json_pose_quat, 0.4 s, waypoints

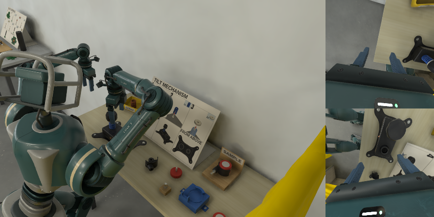R 345 -2 196, 1 0 -100, 91 42 1, 96. L 433 329 168, -1 0 -100, -10 -100 0, 60. Base. Camera -284 -748 926, 64 50 -58, 64 -77 5
{"right": {"position": [0.345, -0.002, 0.196], "rotation": [0.002, 0.538, 0.843, 0.002], "gripper": 0.096}, "left": {"position": [0.433, 0.329, 0.168], "rotation": [0.001, 0.999, -0.049, -0.003], "gripper": 0.060}, "base": [0.000, 0.000, 0.000]}

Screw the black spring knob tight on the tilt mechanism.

{"right": {"position": [0.324, -0.059, 0.206], "rotation": [-0.001, 0.428, 0.904, 0.000], "gripper": 0.101}, "left": {"rotation": [0.000, 0.999, -0.049, -0.003]}}
